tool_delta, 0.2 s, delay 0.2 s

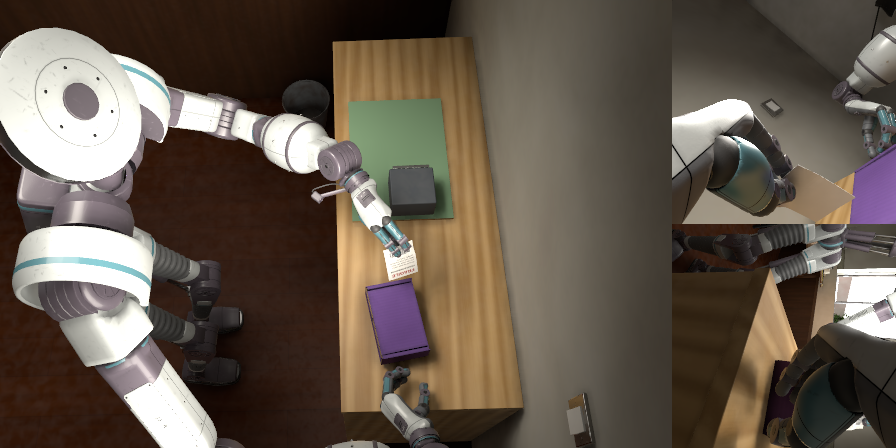R 136 1546 282, 37 58 72, -89 0 46, 29, tips 21 33 153, 30 83 155, 6 83 154. L 102 1396 576, 55 67 -50, -26 70 66, 0, tips 21 -50 153, 30 -64 155, 5 -67 154. Base. Camera 2393, -3 91 42, 100 3 0

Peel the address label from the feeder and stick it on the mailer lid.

R501500500500500500501t500500500i500500500m500500500 L562447552498492493500t501485495i499510496m500505498 B500500500
